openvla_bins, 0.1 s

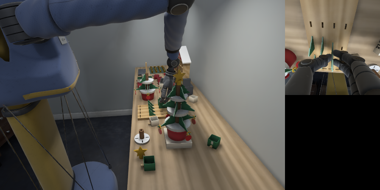R 139 34 1080, -18 89 42, 3 43 -90, 0, tips 0 -11 176, 15 9 178, -15 10 177. Base. Camera 611, -6 -90 -43

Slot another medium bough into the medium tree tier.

127 119 126 128 130 129 0 128 128 128 128 128 128 128 128 128 128 128 128
